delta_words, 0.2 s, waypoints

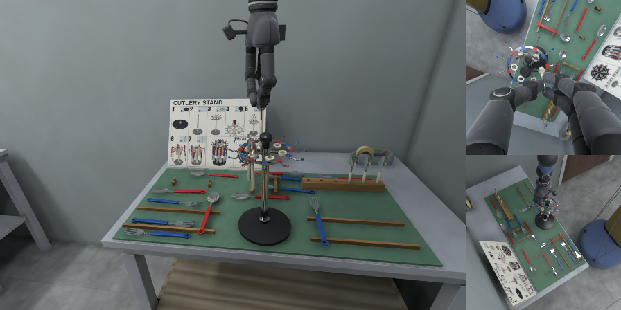R 61 134 574, -1 100 0, -19 0 98, 0, tips 0 -8 176, 15 8 178, -15 9 178. Base. Camera 504, -2 44 90, 100 5 0

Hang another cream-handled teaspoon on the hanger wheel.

R left 3 down 12 away 1 tipnear 1 ccw 4t500512494i500490496m500491496
